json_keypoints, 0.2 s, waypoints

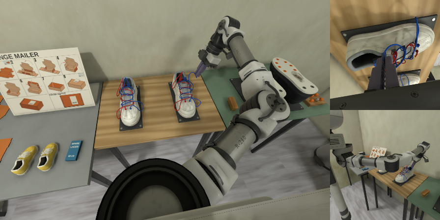R 771 -266 167, -2 37 -93, -100 -7 -1, 4. Base. Head -9 54. Camera 243 -12 619, 59 -10 -80, -16 -99 0
{"arm": {"points": [773.4, -311.2, 278.3, 782.8, -265.5, 167.1, 759.1, -267.1, 167.0]}, "base": [0.0, 0.0, 0.000], "head": [-0.164, 0.934]}

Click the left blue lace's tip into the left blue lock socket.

{"arm": {"points": [760.6, -308.5, 268.4, 791.3, -242.4, 172.5, 771.8, -236.5, 172.5]}, "base": [0.0, 0.1, 0.000]}
